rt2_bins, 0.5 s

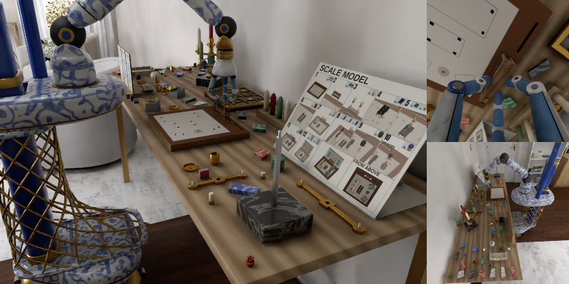R 549 -187 862, -2 0 -100, 100 0 -2, 25, tips 0 -22 147, 17 11 146, -17 11 146. Base. Camera 39 -1302 1231, 35 84 -40, 92 -39 0

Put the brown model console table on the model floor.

0 128 128 123 128 127 128 237 128 128 128 128 128 128 128 128 128 128 128 128
